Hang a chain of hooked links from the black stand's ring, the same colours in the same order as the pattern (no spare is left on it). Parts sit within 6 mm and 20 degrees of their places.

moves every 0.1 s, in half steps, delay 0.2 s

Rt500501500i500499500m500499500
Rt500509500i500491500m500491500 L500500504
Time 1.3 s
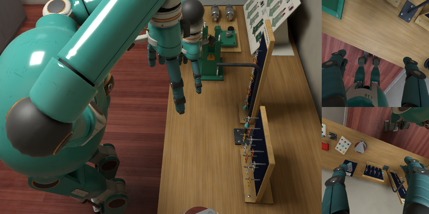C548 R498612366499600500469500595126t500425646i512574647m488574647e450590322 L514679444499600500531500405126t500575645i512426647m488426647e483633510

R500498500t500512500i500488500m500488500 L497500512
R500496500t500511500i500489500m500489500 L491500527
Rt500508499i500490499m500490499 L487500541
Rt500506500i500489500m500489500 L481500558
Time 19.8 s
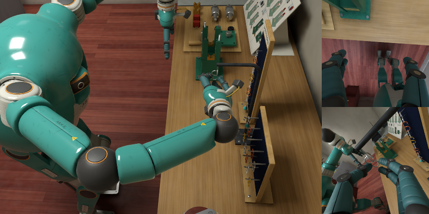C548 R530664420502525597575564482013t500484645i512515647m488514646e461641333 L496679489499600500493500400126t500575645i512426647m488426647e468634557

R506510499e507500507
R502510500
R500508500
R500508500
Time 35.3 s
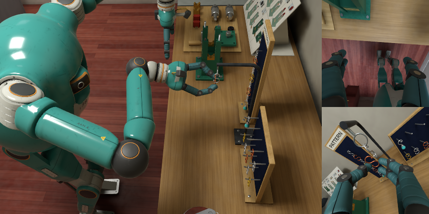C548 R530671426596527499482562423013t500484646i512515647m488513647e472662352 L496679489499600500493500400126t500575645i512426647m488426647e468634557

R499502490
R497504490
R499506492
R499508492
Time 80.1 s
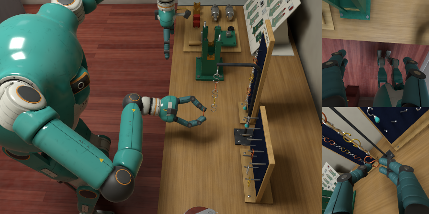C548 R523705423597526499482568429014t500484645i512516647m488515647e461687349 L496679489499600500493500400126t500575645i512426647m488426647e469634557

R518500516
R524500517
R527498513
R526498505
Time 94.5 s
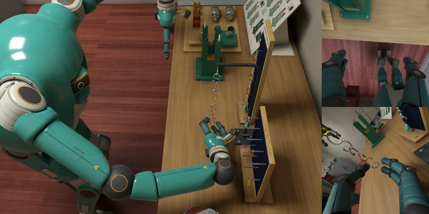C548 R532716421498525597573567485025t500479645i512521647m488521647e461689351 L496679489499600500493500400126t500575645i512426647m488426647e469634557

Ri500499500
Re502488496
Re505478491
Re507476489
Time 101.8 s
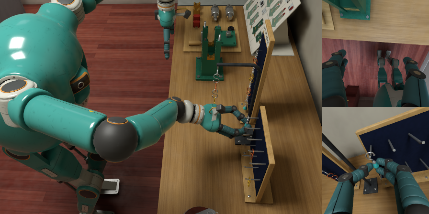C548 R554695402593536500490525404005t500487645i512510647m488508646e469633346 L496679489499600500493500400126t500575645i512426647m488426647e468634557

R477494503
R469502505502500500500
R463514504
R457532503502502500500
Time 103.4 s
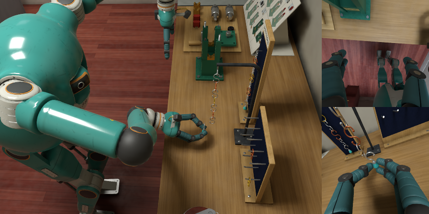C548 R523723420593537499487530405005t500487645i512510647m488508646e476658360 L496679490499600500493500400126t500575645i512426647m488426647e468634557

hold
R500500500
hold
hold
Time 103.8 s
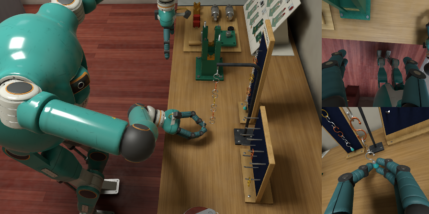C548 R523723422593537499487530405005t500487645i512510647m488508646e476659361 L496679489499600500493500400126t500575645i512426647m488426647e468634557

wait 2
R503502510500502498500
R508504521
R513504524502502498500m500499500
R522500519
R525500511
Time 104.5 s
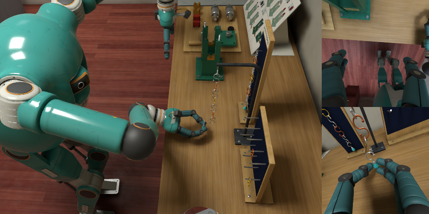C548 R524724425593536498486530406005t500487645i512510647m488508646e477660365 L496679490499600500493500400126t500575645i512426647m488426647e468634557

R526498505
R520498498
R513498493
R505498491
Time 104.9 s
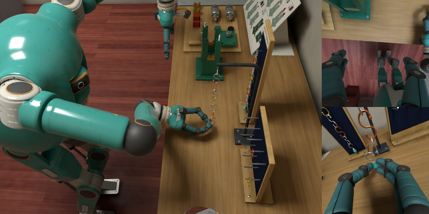C548 R529724427593536498486531406005t500487645i512510647m488508646e478660366 L496679489499600500493500400126t500575645i512426647m488426647e468634557

R499498488
R497500488
R499504490
R499508492
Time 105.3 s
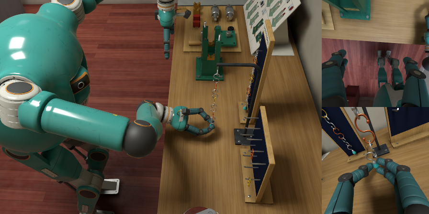C548 R530723424593536498486531406005t500487645i512510647m488508646e477659364 L496679489499600500493500400126t500575645i512426647m488426647e468634557

R499508492
R500510496
R500512498
R500510500
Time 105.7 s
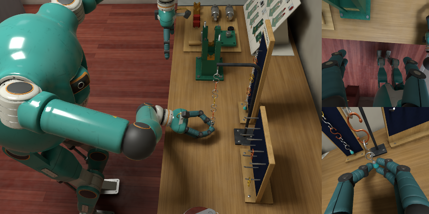C548 R530725423593535498486531406005t500487645i512510647m488508646e477660363 L496679489499600500493500400126t500575645i512426647m488426647e468634557

R500506500
R500504500
hold
hold
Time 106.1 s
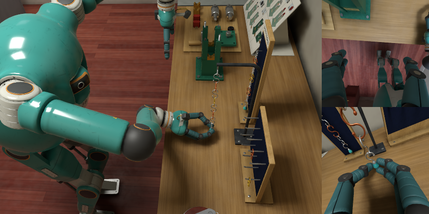C548 R530727423593536498486531406005t500487645i512510647m488508646e477661364 L496679489499600500493500400126t500575645i512426647m488426647e468634557

hold
Rt500502499i500498499
Rt500501500i500499500m500499500
Rt500498500i500502500m500502500
Rt500497500i500503500m500503500
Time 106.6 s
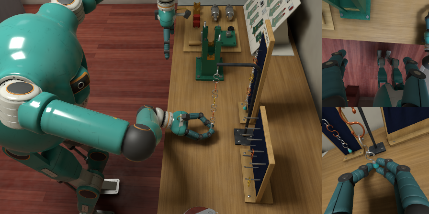C548 R530727423593536498486531406005t500487645i512511647m488508646e477661364 L496679489499600500493500400126t500575645i512426647m488426647e468634557

Rt500496500i500504500m500505500
Rt500495500i500506500m500507500
Rt500498500m500506500
Rt500499500
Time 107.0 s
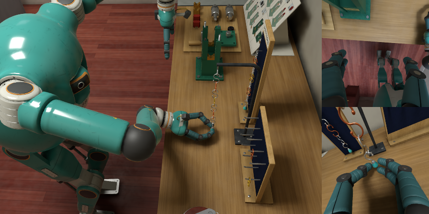C548 R530727423593536498486531406014t500483645i512515647m488513646e477661364 L496679489499600500493500400126t500575645i512426647m488426647e468634557

hold
Rm500501500
Rm500501500
hold
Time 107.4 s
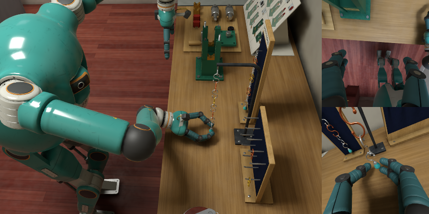C548 R530727423593536498486531406018t500482645i512518647m488517646e477661364 L496679489499600500493500400126t500575645i512426647m488426647e468634557

hold
hold
hold
R492500501t500498500i500501499m500502500
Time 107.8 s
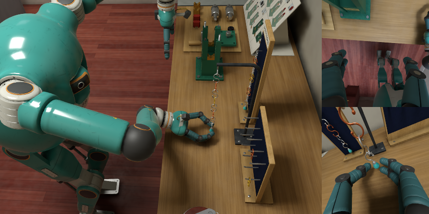C548 R530727423593536498486531406019t500482645i512518647m488517646e477661364 L496679489499600500493500400126t500575645i512426647m488426647e468634557

R484500502t500490500i500510499m500510500
R472496499t500490500i500510500m500510500
R460490495t500492500
R449478486
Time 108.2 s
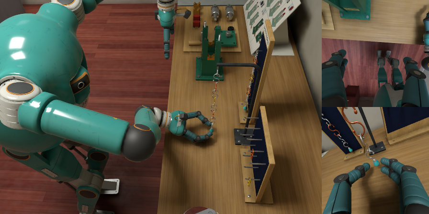C548 R527727423593536498486531406033t500474646i512524646m488524647e476662363 L496679489499600500493500400126t500575645i512426647m488426647e468634557

R442468475
R439458469
R439454467
R447458472
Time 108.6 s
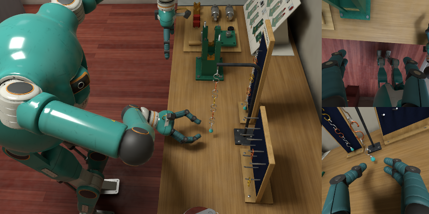C548 R513719417593536498486531406039t500471646i512528647m488528647e475659358 L496679489499600500493500400126t500575645i512426647m488426647e468634557

R458468477
R474480485
R485488490
R492494497
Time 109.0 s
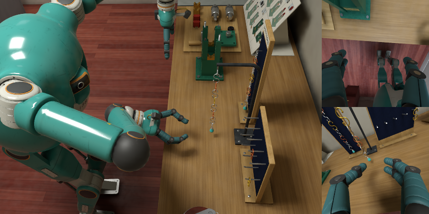C548 R505712413593536498486531406039t500471646i512528647m488528647e473655353 L496679489499600500493500400126t500575645i512426647m488426647e468634557

hold
R500500500
hold
hold
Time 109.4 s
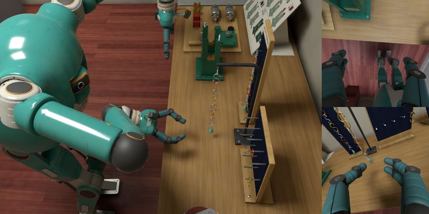C548 R504712412593536498486531406039t500471646i512528647m488528647e473655352 L496679490499600500493500400126t500575645i512426647m488426647e468634557

hold
hold
hold
hold
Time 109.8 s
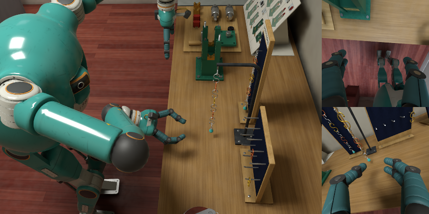C548 R504712412593536498486531406039t500471646i512528647m488528647e473655352 L496679489499600500493500400126t500575645i512426647m488426647e468634557

hold
hold
hold
hold
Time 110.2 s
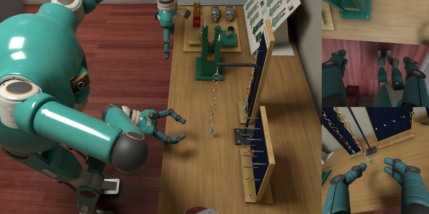C548 R504712412593536498486531406039t500471646i512528647m488528647e473655352 L496679489499600500493500400126t500575645i512426647m488426647e468634557

done
